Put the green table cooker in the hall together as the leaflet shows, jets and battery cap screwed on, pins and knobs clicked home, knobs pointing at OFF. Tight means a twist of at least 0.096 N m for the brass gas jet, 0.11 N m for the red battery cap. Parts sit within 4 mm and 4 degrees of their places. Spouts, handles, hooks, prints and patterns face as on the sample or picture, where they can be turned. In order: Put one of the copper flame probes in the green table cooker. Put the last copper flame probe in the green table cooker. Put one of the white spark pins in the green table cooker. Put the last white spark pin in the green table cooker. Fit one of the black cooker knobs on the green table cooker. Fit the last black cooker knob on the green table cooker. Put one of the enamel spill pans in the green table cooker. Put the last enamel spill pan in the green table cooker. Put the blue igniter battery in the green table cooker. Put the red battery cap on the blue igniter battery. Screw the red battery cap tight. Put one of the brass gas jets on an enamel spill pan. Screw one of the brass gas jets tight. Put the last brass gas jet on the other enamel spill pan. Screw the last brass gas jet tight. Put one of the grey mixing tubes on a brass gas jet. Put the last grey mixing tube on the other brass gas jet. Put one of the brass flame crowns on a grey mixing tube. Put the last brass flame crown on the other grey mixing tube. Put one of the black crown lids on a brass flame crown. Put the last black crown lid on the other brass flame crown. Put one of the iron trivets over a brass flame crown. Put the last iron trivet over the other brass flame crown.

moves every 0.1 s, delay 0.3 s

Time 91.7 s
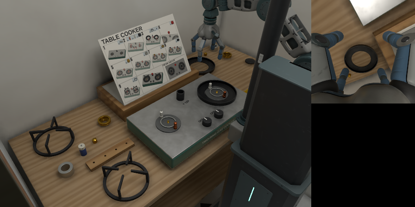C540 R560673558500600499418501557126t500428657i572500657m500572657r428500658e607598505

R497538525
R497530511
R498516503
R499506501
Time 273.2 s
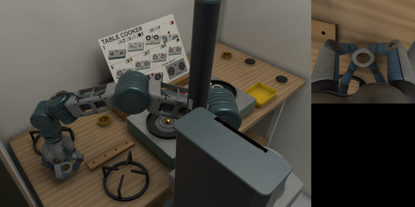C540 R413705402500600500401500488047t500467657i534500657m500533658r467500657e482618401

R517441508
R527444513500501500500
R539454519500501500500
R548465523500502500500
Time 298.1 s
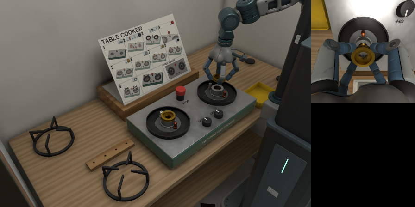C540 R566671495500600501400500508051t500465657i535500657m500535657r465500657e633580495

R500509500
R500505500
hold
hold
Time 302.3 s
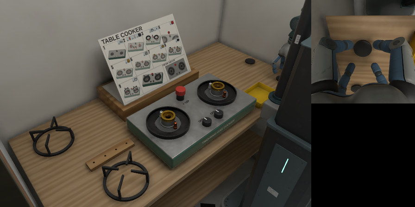C540 R663698547500600500400500508069t500456657i544500657m500544657r456500657e687576508

R500510500
hold
hold
hold
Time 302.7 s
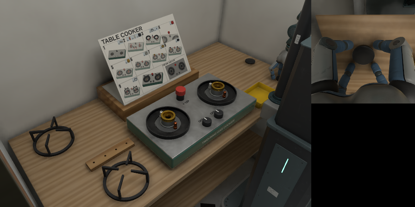C540 R663707547500600500400500508069t500456657i544500657m500544657r456500657e683580515

hold
Rt500511500i488500500m500488500r511500500
Rt500502500i496500500m500496500r504500500
Rt500505499i491500498m500491498r509500498
Rt500504500i495500500m500495500r505500500
Rt500504500m500496500r504500500
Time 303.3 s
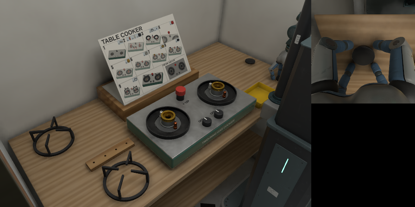C540 R663707547500600500400500508066t500458657i543500657m500542657r457500657e683580515

Rt500499500i500500501m500501500r499500500
Rt500502499i495500498m500495498r505500498
Rt500506498i489500496m500489496r511500496
Rt500508498i486500495m500486496r514500496
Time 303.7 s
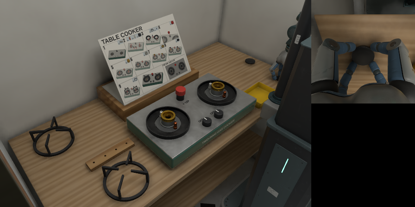C540 R663707547500600500400500508055t500463657i537500658m500537657r463500657e683580515

hold
R500499500m500488496
R500498500r512500496
R497494498
R491487494
R478482488
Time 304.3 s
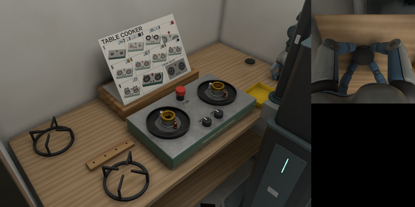C540 R663707547500600500400500508053t500464657i536500657m500535657r464500657e683580515

R462479480
R450477474
R446477471
R447477470
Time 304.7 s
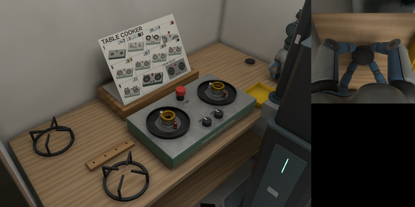C540 R657702544500600500400500508053t500464657i536500657m500535657r464500657e683578511

R446477470
R445477470
R445477470
R446477471
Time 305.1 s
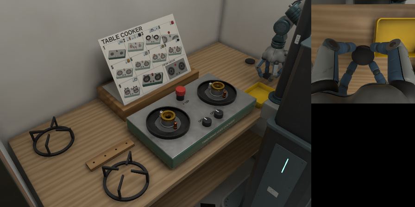C540 R635692532500600500400500508053t500464657i536500657m500535657r464500657e676574504

R446477471
R446477471
R446477470
R446477470
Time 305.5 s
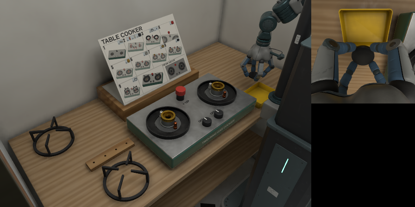C540 R612683520500600500400500508053t500464657i536500657m500535657r464500657e668574501

R446477471
R446477472
R448478472e463510493
R456481475
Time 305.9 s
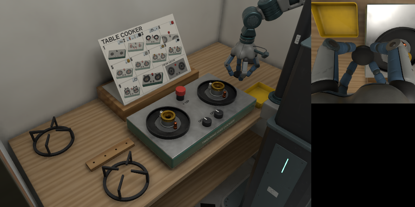C540 R589673507500600500400500508053t500464657i536500657m500535657r464500657e655575499

R468486481
R480491490
R491496496
hold
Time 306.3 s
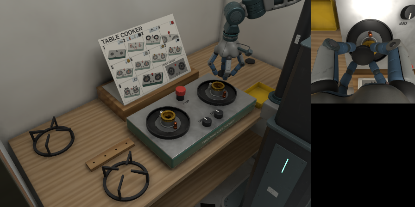C540 R570664497500600500400500508053t500464657i536500657m500535657r464500657e640578497

R501500500
hold
hold
hold
